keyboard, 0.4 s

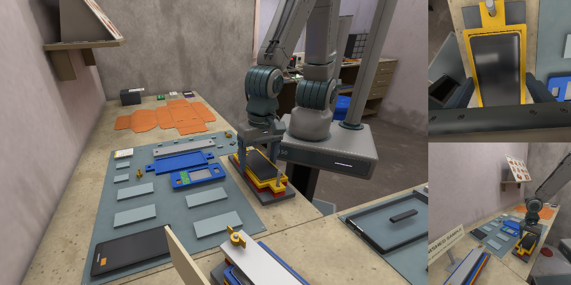R 110 330 485, 0 100 -1, -95 0 -31, 84. Base. Camera 371, -2 47 88, 100 4 0

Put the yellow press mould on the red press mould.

> f1 z15
